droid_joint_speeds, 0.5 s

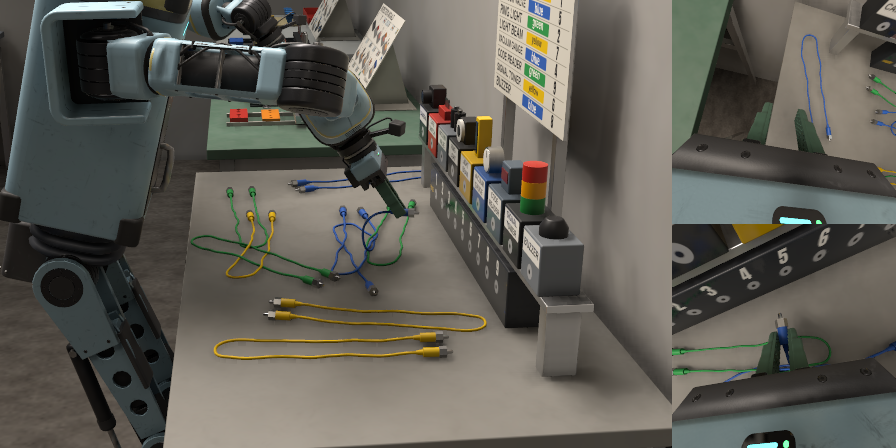R joints 106 29 -113 112 -133 75 105, 505 -126 84, 54 -9 -83, -16 -99 1, 13. L joints 114 102 -101 141 -116 65 45, 365 416 196, 57 1 -83, 2 -100 0, 33. Torso joints 488. Base. Camera 247 -1784 649, 8 94 -33, 100 -9 0

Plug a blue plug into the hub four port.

[-0.11, -0.13, -0.04, -0.43, -0.01, -0.37, -0.39, 1.00, -0.01, 0.00, -0.01, 0.00, -0.01, 0.00, 0.00, 0.70, 0.002, 0.000, 0.000, 0.000]
